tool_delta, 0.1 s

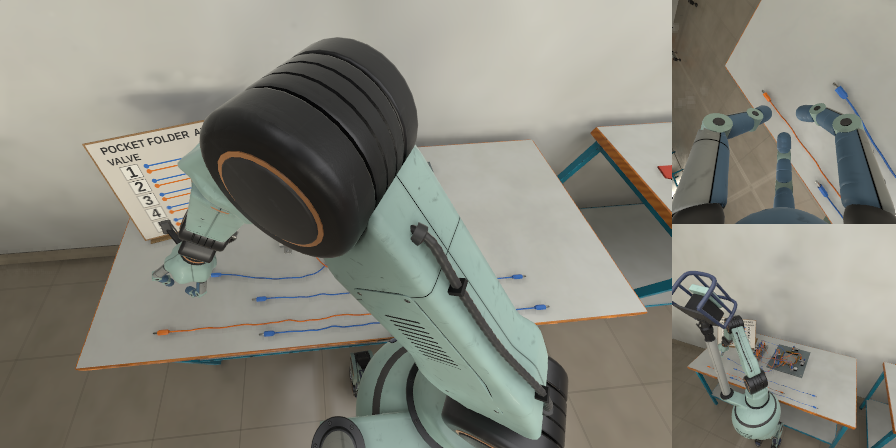R -357 589 188, -56 82 -12, 77 57 28, 33, tips 0 -25 146, 21 12 146, -21 12 146. Base. Head -5 60. Camera 1551, 0 87 50, 100 0 0

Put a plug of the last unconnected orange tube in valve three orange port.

R475486535508504509499t500500500i500500500m500500500 B500500500
